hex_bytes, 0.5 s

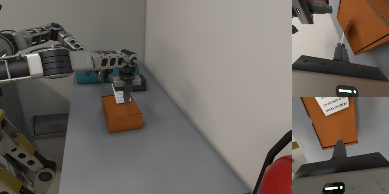R -75 426 833, -4 99 13, 95 0 31, 0. L -135 406 1001, 76 42 -50, -18 87 45, 0. Base. Camera 562, 1 43 90, 100 -3 0

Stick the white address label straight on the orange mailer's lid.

800800800800800800FFF9D99C9A067F98DB868FFF800800800
